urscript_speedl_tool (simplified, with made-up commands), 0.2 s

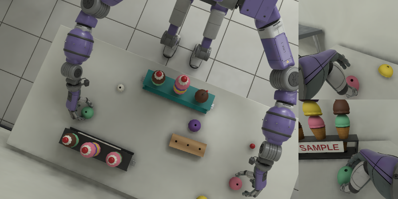R -297 1496 146, 46 82 -34, -60 0 -80, 50, tips 15 15 124, 24 80 125, 6 80 125, -10 40 63. L 396 1443 -173, -53 82 -22, -39 -1 92, 66, tips 15 -6 124, 24 -87 125, 7 -87 125, -10 -40 66. Base. Camera 2256, 0 99 13, 100 0 0

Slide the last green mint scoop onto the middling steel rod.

right: speedl(in_tool([0.101, -0.016, -0.110, 0.02, 0.03, -0.09]), a=5)
right: rq_move(161)
right: set_thumb([0.000, 0.000, 0.000])
right: set_index([0.000, -0.006, 0.003])
right: set_middle([0.000, 0.000, 0.000])
right: set_ring([0.000, 0.000, -0.006])
left: speedl(in_tool([0.000, 0.000, 0.000, 0.00, 0.00, 0.00]), a=5)
left: rq_move(79)
left: set_thumb([0.000, 0.000, 0.000])
left: set_index([0.000, 0.000, 0.000])
left: set_middle([0.000, 0.000, 0.000])
left: set_ring([0.000, 0.000, 0.000])
set_base([0.000, 0.000, 0.00])
